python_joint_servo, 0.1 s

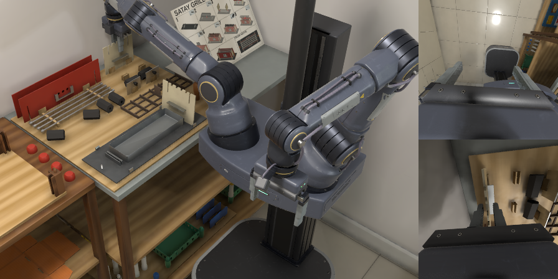R joints 87 50 -46 39 43 80 66, -56 -804 101, 0 -2 -100, 1 100 -2, 20. L joints -11 6 -1 103 -20 76 17, 386 221 276, 0 0 -100, 0 -100 0, 110. Torso joints 528. Base. Camera 1134 625 1178, -59 -48 -64, -64 77 2
right.servo_j([1.525, 0.872, -0.798, 0.686, 0.745, 1.397, 1.144])
right.gripper.move(0.020)
left.servo_j([-0.199, 0.109, -0.011, 1.799, -0.353, 1.319, 0.292])
left.gripper.move(0.110)
torso.move(0.528)
base.move(0.000, 0.000, 0.000)

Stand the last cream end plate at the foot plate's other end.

right.servo_j([1.525, 0.870, -0.797, 0.690, 0.746, 1.394, 1.142])
right.gripper.move(0.000)
